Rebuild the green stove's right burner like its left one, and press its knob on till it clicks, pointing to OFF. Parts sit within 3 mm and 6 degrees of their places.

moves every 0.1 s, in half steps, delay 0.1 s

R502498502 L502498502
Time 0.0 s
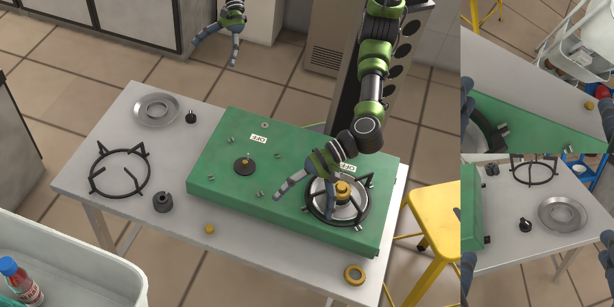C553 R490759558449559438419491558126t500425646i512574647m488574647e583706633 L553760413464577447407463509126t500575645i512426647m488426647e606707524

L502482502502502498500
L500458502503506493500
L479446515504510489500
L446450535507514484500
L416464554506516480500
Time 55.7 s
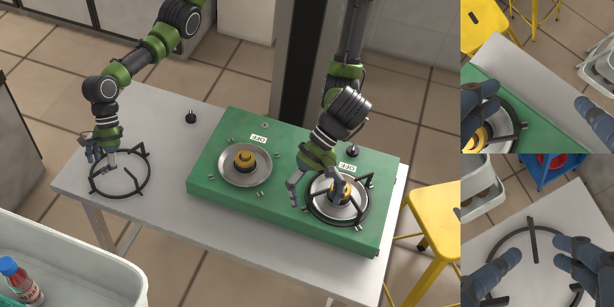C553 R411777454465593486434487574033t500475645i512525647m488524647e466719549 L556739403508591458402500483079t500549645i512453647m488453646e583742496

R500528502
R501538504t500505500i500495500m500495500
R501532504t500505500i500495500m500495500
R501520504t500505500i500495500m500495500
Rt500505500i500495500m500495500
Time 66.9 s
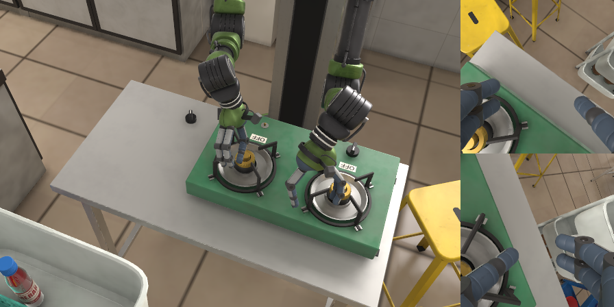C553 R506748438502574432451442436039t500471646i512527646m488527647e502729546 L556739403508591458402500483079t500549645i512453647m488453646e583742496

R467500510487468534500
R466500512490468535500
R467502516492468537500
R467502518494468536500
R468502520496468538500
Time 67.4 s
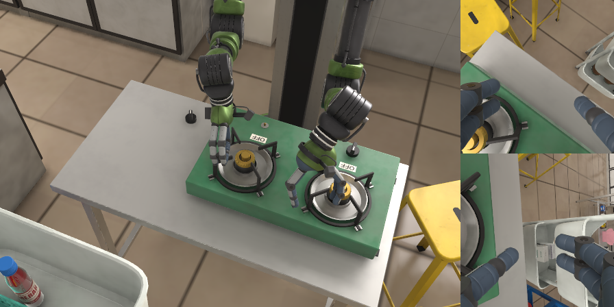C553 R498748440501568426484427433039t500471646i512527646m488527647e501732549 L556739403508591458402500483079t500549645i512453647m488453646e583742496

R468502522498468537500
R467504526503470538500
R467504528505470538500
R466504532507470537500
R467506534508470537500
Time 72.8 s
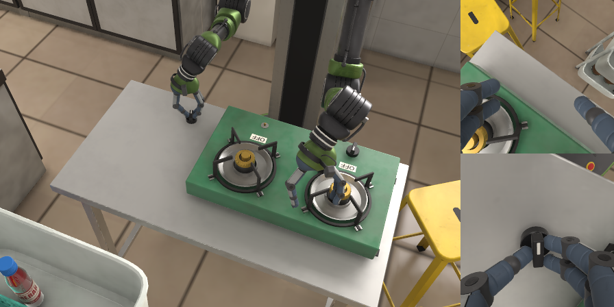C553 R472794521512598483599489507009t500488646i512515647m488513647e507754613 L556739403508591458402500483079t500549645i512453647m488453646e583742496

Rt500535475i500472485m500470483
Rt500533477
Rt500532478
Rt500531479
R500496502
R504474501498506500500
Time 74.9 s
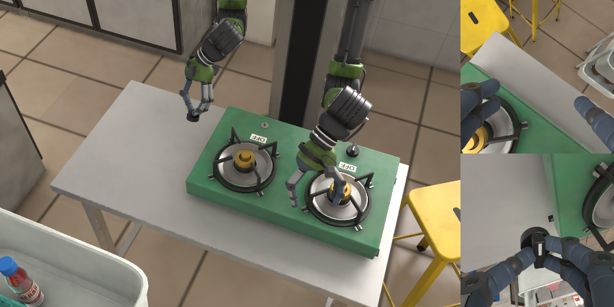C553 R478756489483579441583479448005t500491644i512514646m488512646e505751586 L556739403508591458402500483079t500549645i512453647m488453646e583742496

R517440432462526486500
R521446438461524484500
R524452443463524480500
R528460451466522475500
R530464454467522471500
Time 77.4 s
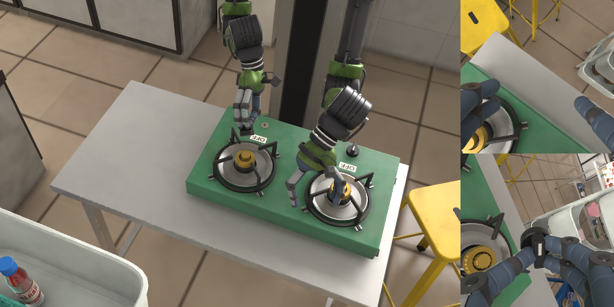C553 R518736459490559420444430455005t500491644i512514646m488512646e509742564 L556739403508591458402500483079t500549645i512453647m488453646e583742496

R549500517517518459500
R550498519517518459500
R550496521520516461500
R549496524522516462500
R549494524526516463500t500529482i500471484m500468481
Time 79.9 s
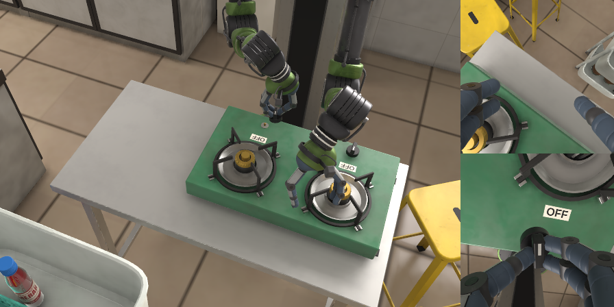C553 R538755489496600503400495509005t500490644i512513646m488512646e513741563 L556739403508591458402500483079t500549645i512453647m488453646e583742496

R478538538520524508500
R471558552525532513500
R473564551525532513500
R480564537519524510500
R489556523t500529483m500468480
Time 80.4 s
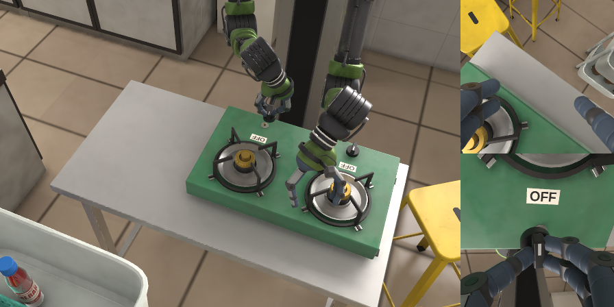C553 R534765497491598519404486525005t500490644i512513646m488512646e512745570 L556739403508591458402500483079t500549645i512453647m488453646e583742496

R496536511502506502500
R499518504500502500500
hold
hold
hold
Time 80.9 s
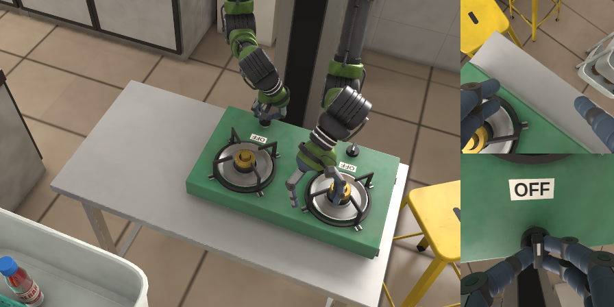C553 R533771499490597522405484528005t500490645i512513645m488511646e511746572 L556739403508591458402500483079t500549645i512453647m488453646e583742496

R499498504497502497500
R499498504496502493500
R497500505494504491500
R497502503496502491500
R497506503496502493500
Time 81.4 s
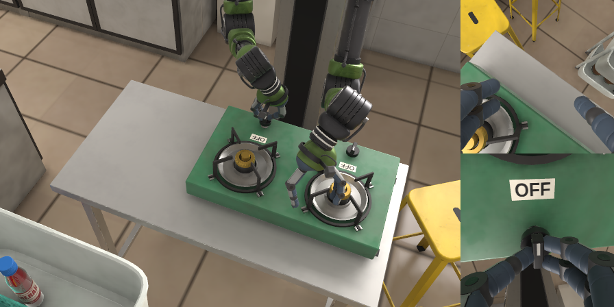C553 R533771499494598520405488530005t500490645i512513645m488511646e510746573 L556739403508591458402500483079t500549645i512453647m488453646e583742496

R498510502
R498514502
R500514502
R501516504
R501520504
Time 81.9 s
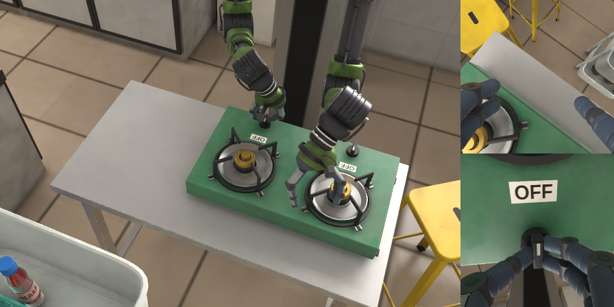C553 R532774499497598519405491531005t500490645i512513645m488511646e510747575 L556739403508591458402500483079t500549645i512453647m488453646e583742496

R499522504
R498526502
R498528502t500533477i500474487m500473486
R499530504
hold
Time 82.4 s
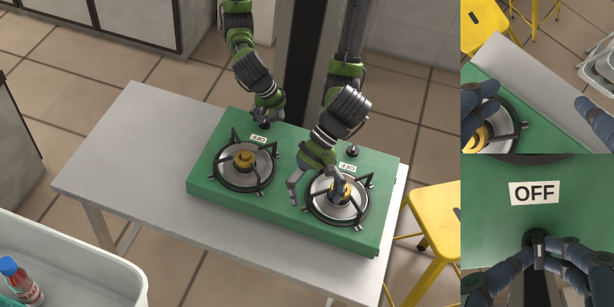C553 R533776499497598518405492531005t500491643i512514645m488512645e510747575 L556739404508590458402500483079t500549645i512453647m488453646e583742496

hold
R497518505
R497510505
R499502504
R499498504
R499494504
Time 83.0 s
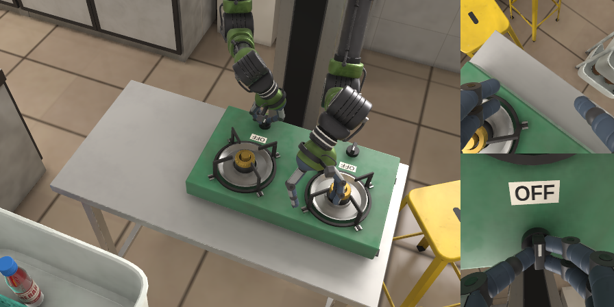C553 R533775499497598519405491531005t500491643i512514645m488512645e510747575 L556739403508591458402500483079t500549645i512453647m488453646e583742496

R499492504
hold
hold
R499498504
hold
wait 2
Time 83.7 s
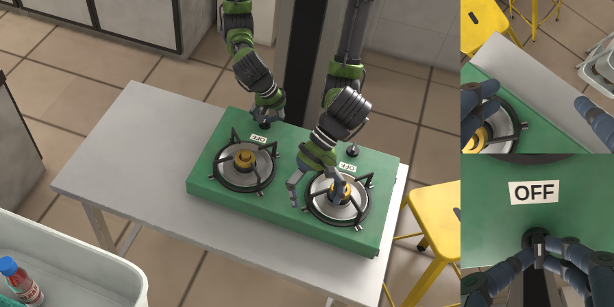C553 R532775499497598519405491531005t500490644i512513645m488512646e510747575 L556739403508591458402500483079t500549645i512453647m488453646e583742496

R499496504t500528482i500477489m500475488
R497494503t500513494i500490496m500489496
Rt500499500i500501500m500501500
Rt500499500i500502500m500502500
R499494504t500498499i500503500m500503500
Rt500498499i500504500m500504500
R498494502t500492500i500507500m500507500
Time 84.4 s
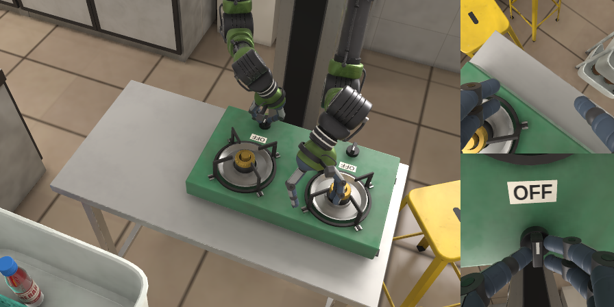C553 R532774499497598519405491531013t500486644i512517646m488515646e510747575 L556739403508591458402500483079t500549645i512453647m488453646e583742496

R500492502t500489501i500505501m500507500
R500472502498500500500t500492501
R500450508495500497500t500497501i500502501
R494422528486502491500
R487408552478504483500
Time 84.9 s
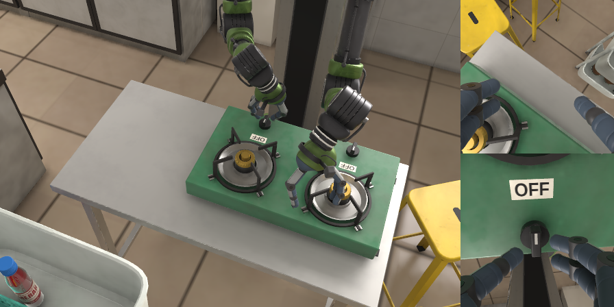C553 R532767500499599516405494531028t500477645i512522647m488522646e509747575 L556739403508591458402500483079t500549645i512453647m488453646e583742496

R479410579470504478500
R478424591470502476500
R479444589475502479500
R484460575482500484500
R490478547490500492500
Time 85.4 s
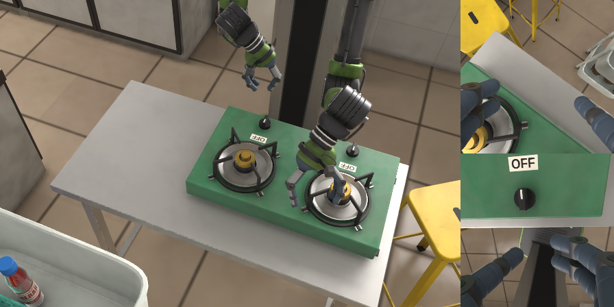C553 R528752516514599496407515533028t500477645i512522647m488522646e506752592 L556739404508591458402500483079t500549645i512453647m488453646e583742496

R495490524
hold
hold
hold
hold
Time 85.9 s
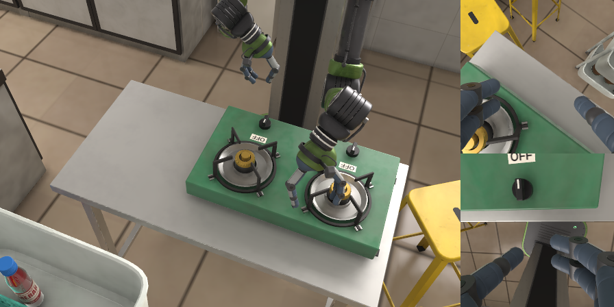C553 R528751519515599494407517532028t500477645i512522647m488522646e506753595 L556739403508591458402500483079t500549645i512453647m488453646e583742496

hold
hold
R499500504
hold
hold
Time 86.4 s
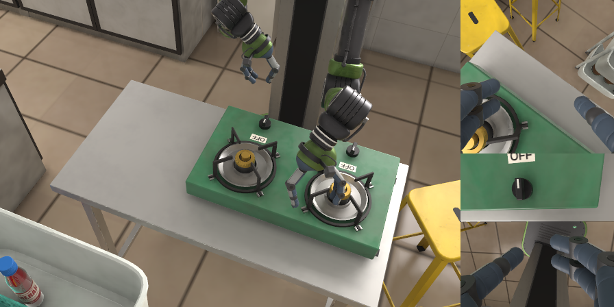C553 R527751519515599494407516532028t500477645i512522647m488522646e505753595 L556739403508591458402500483079t500549645i512453647m488453646e583742496

hold
hold
hold
hold
hold
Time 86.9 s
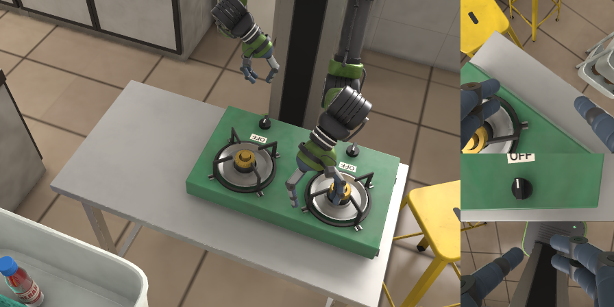C553 R527751519515599494407516532028t500477645i512522647m488522646e505753595 L556739403508591458402500483079t500549645i512453647m488453646e583742496

done
